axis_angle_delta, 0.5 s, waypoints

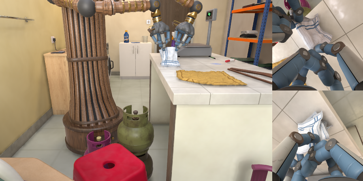R 606 375 948, 8 24 -97, -94 33 0, 0, tips 0 -7 176, -26 0 110, -1 13 179, 16 0 142. L 637 462 950, -13 -38 -92, -94 34 0, 1, tips 0 5 175, -26 0 111, 1 -15 180, 16 0 142. Camera 1688 -356 1072, -86 41 -31, 44 90 0

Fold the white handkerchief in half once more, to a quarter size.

right position: -0.7 -1.9 2.9; rotation: 0.05 0.00 1.00 11.9; gripper: 0.0; thumb: 0.0 0.6 -0.4; index: 0.1 0.0 0.3; middle: 0.0 -1.0 -0.5; ring: 0.6 0.0 -0.8
left position: -2.6 -1.3 2.8; rotation: 0.03 0.01 1.00 11.7; gripper: 0.0; thumb: 0.0 -0.6 -0.4; index: 0.0 0.0 0.3; middle: -0.1 1.2 -0.6; ring: 0.6 0.0 -0.8
